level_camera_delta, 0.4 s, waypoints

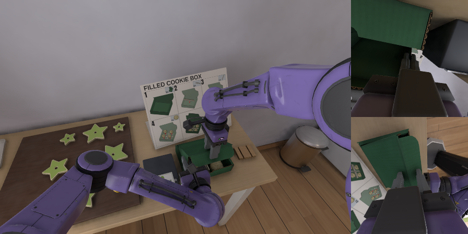R 129 517 345, 3 99 -12, 26 -12 -96, 36. L 40 581 343, -25 31 92, -96 3 -28, 6. Base. Head 5 45. Camera 668, 0 71 71, 100 0 0

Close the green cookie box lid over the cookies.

R500500500500500500499 L500500500500500500514 B500500500
